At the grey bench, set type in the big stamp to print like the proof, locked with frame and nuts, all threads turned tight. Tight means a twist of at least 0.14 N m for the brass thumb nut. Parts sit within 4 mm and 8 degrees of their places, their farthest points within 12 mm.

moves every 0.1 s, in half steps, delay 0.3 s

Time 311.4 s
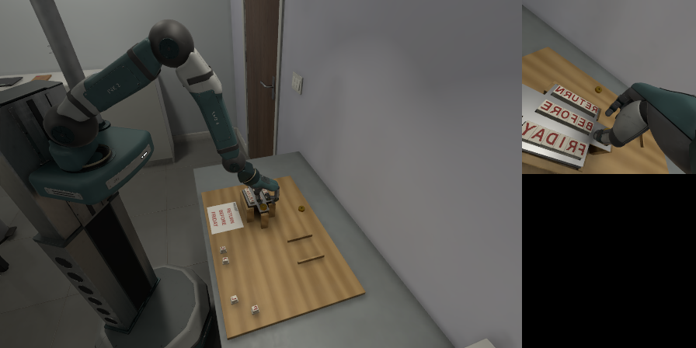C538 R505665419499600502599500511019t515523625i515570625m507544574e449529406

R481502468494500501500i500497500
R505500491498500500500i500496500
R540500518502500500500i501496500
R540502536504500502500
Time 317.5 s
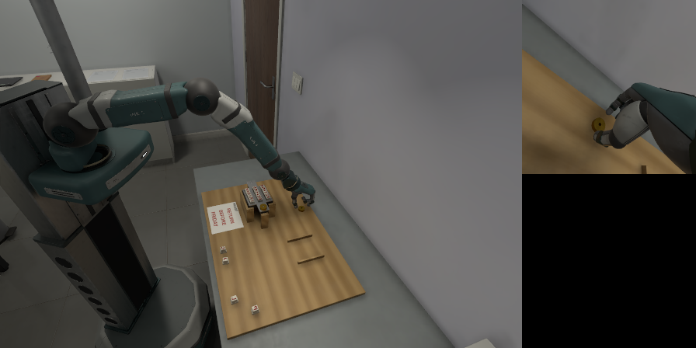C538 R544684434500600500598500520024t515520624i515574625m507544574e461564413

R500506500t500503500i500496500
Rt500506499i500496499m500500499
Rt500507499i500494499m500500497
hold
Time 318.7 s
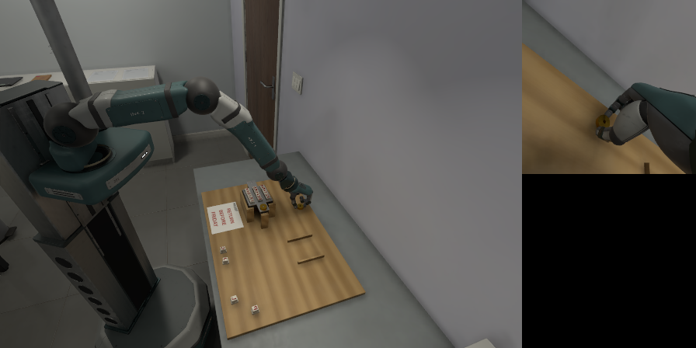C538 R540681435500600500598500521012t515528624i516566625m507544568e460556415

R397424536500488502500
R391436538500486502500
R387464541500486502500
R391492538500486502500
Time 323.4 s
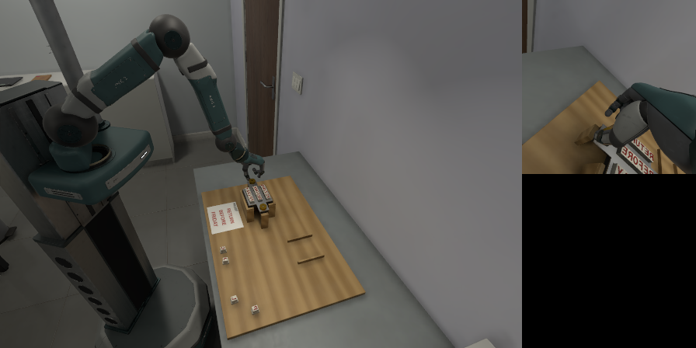C538 R493665457498600504593500537019t515523624i515570625m506544573e443529427

R490502457494500499500t500499500
R496502476i500496499
R523500512500500502500i500495499
R534502539502500502500i500496499
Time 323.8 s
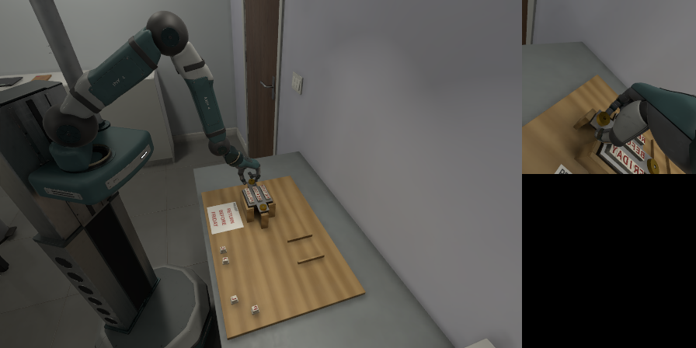C538 R490665448500600501593499537019t515524624i515573626m506544573e443527423

R516502547504500502500i500499500m500500501
R502500544506500501500
R508498541506500501500i500501500
R502498522t500503500
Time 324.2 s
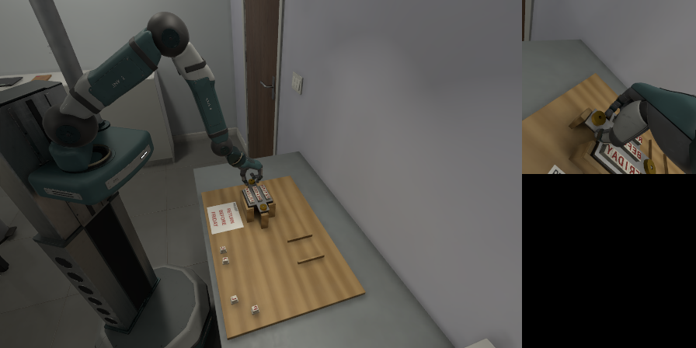C538 R494665451499600502593500537018t515523624i515569625m506543573e444529426

R477500486500500500500
R466500459498500498500
R483498451496500496500
R496500454494500499500
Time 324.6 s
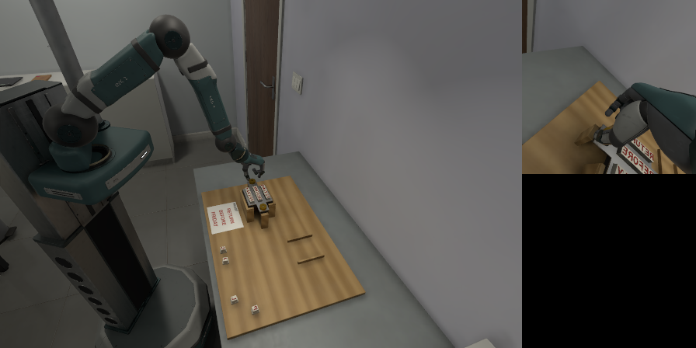C538 R494665458498600505593500537020t515522624i515570625m506543574e443529428

R490502457494500501500t500499500i500497500
R496500478
R523500514500500500500i500495500
R534502539504500502500
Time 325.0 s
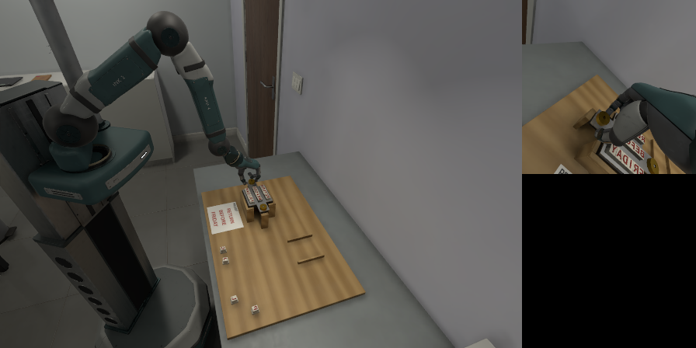C538 R490665448500600501593500537019t515524624i515573625m506543574e443527423

R516502547504500502500i500499500
R504500544506500501500
R508498541506500501500i500501500
R502498522t501503500
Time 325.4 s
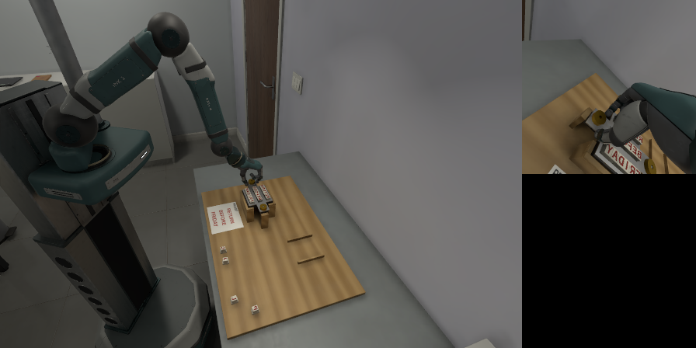C538 R494665451499600502593500537018t515523624i515569625m506543574e444529426

R477500486500500500500
R466498459498500498500t500503500
R482498454496500496500t500501500
R496500456494500499500
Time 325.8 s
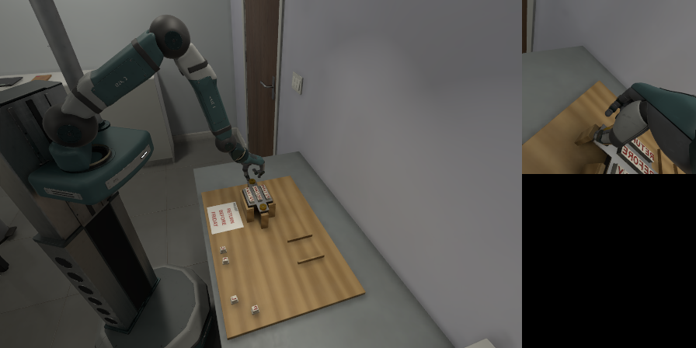C538 R494665457498600505593500537019t515523625i515570625m506543574e443529427

R490502457494500499500t500499500
R485502465i500496500
R490500481498500500500i500495500
hold
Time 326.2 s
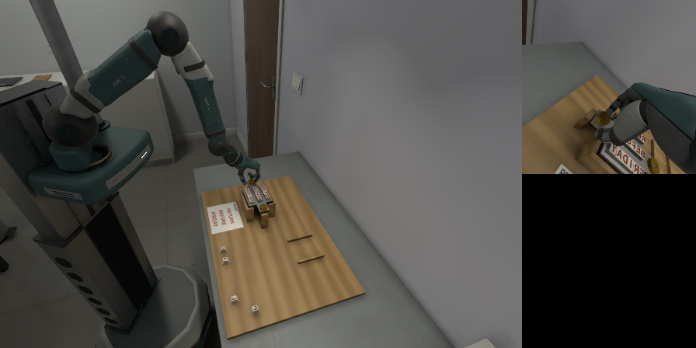C538 R490665449500600502593500537019t515524625i515573626m506543574e443527424

Ri500499500
hold
Ri500501500
R502500504
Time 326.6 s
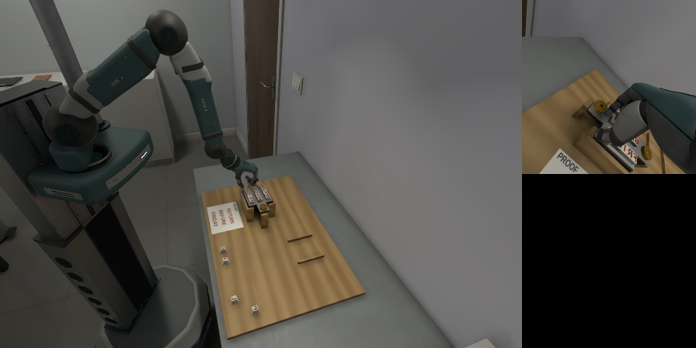C538 R488665444500600500593500537018t515524625i515569626m506543574e443527422

R522500520
R540500538502500502500
R527500548504500502500
R506500546506500501500
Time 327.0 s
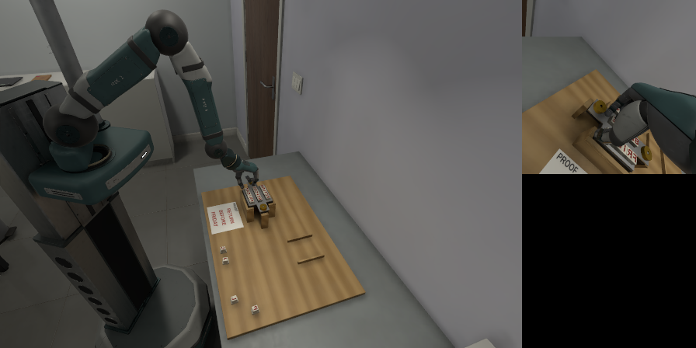C538 R489665445500600500593500537018t515523625i515570626m506543574e444527423

R504498544506500501500
R509498535
R490500505t500503499
R465500471t500504499
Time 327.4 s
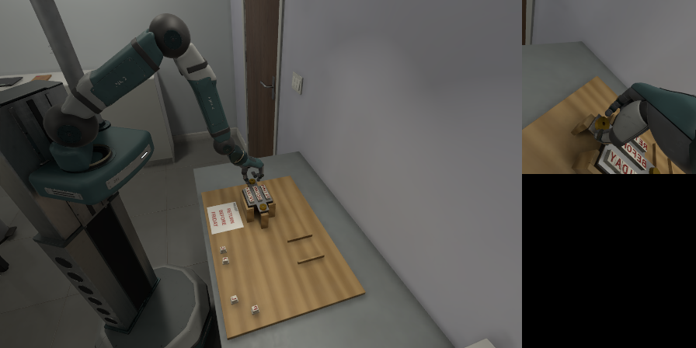C538 R493665453498600503593500538020t515522625i515570626m506543574e443529426

R471498452496500498500
R492500453494500497500t499500500
R494502456494500499500t500499500i500499499
R488502463i500496499
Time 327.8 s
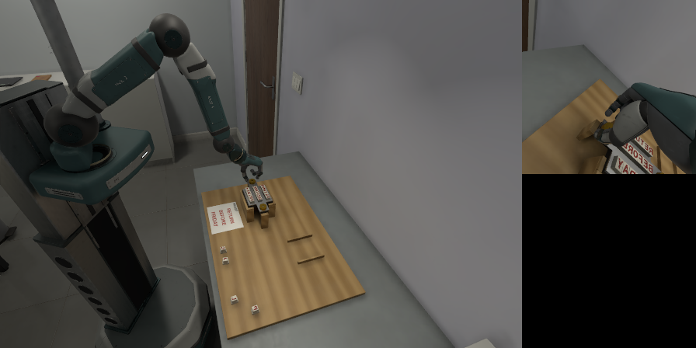C538 R491665455498600504593500537018t515524624i515570626m506543574e443528427

R509500493i500495499
R533500527502500500500i500495499
R528502546504500502500
R508502547506500501500i500500501
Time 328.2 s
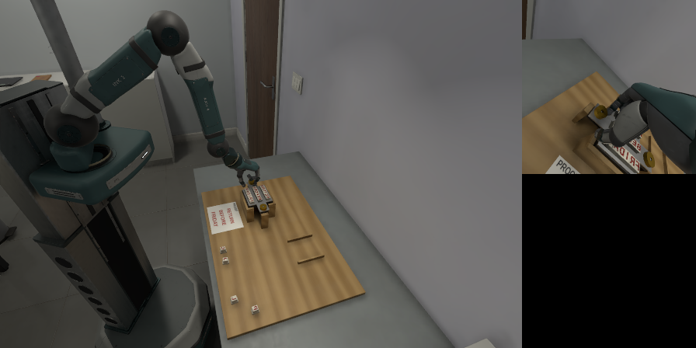C538 R489665446500600500593500537019t515524624i515572626m506543574e444527423

R504498544506500501500i500501500
R509498535504500502500t500502500i500501500
R490500505t500503500
R465500471498500500500t500504500
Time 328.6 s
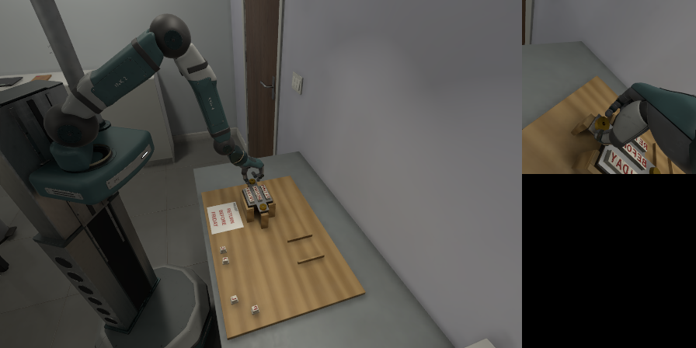C538 R493665453499600503593500537020t515522624i515569625m506543574e444529426

R471498452496500498500t500502500
R492498453494500497500
R496502456494500499500t500499500
R488502463496500498500i500496500
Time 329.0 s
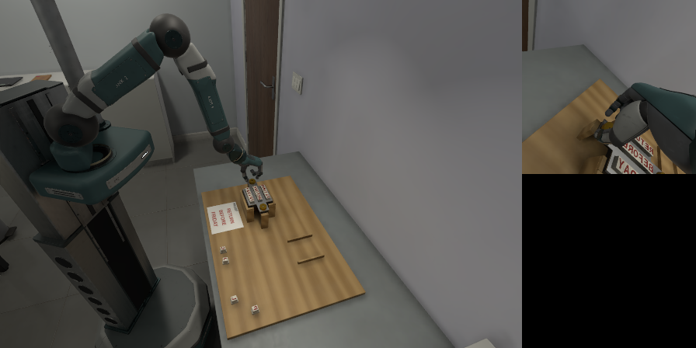C538 R490665453498600504593500537018t515524624i515570625m506544574e443528426

R507500493i501495500
R533500527502500502500i501495500
R528502546504500504500i500496499
R508502547506500503500i499500500
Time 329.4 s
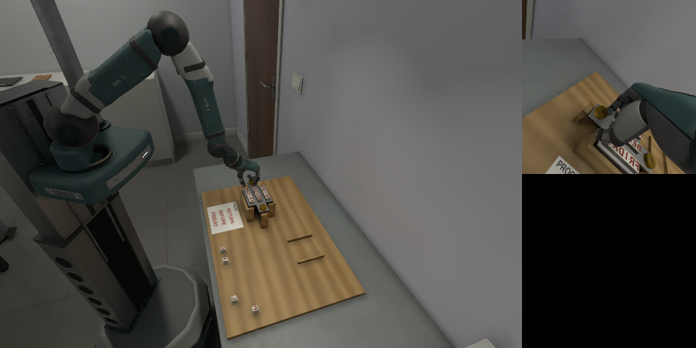C538 R489665446500600501593500537019t515524624i515572626m506543574e444527423

R504498544
R509498535504500500500i500502500
R490500505t500503500
R465500469498500500500
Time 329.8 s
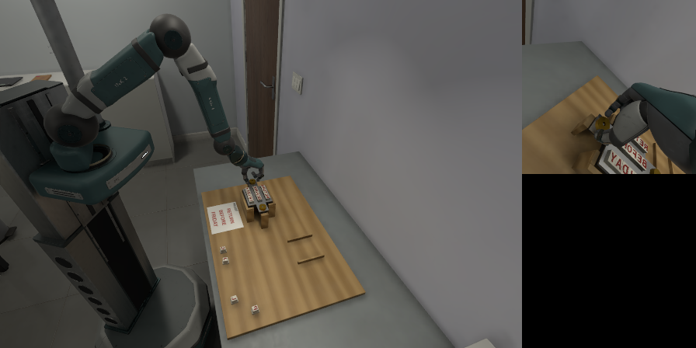C538 R493665455498600503593501537019t515522625i515569625m506543574e443529427

R471498452496500498500t500501500
R492498455494500497500
R494502458494500499500
R488504463i500496500
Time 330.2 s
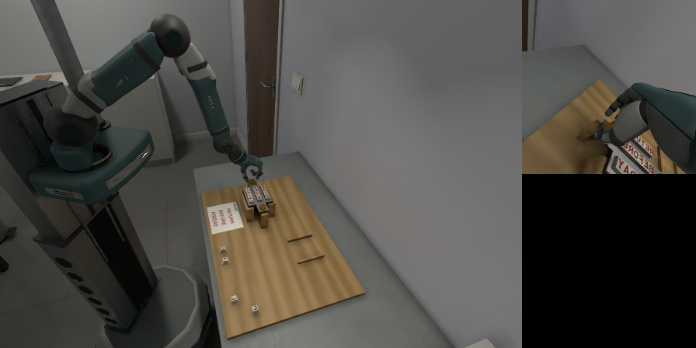C538 R490665453498600504593500537018t515524625i515570625m506544574e443528426

R507502493i500494500
R533500527502500500500
R528502546504500502500
R508502545506500503500i500500499
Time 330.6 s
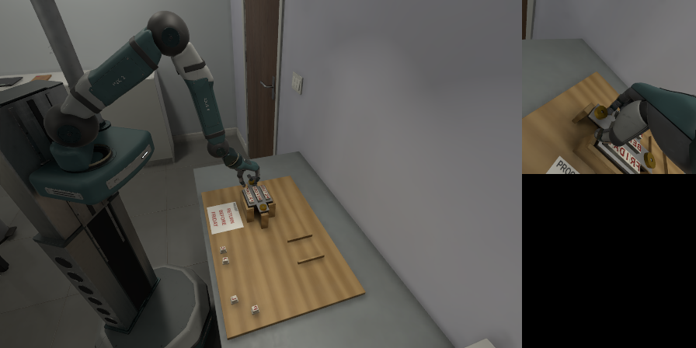C538 R489665446500600501593500537020t515524624i515573626m506544574e443527423

R504498544i500501500
R509498535504500502500
R490498505502500500500
R467500469498500498500t500503499
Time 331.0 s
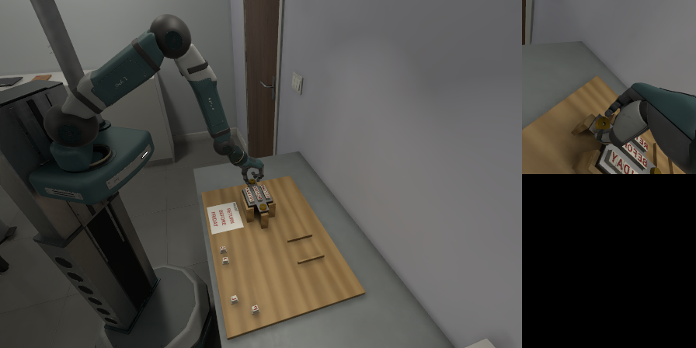C538 R493665455498600503593500537019t515522625i515569625m506543574e444530427

R471498452496500498500
R492498455494500499500t499500500
R494502458494500499500
R486502459496500498500i500496499
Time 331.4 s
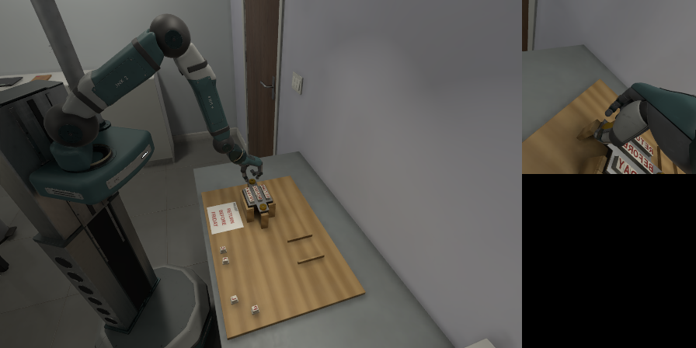C538 R490665453499600504593500537018t516524624i515570626m506544574e443528426

R485500471
R493500489498500500500i500495499
Ri500499500
hold
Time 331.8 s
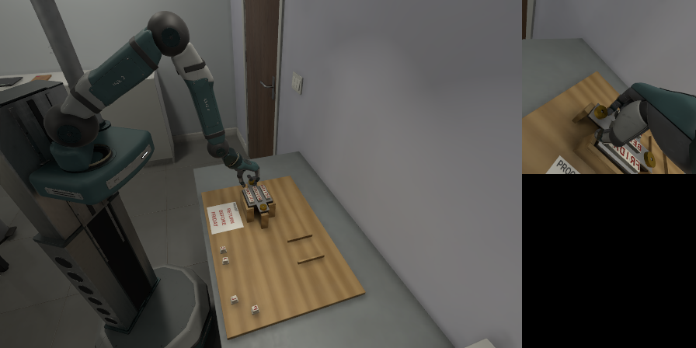C538 R489665445500600500593500537019t515524624i515571626m506544574e444527423

R504500502i500501500
R522498520502500500500
R540500538504500502500
R529502548504500502500
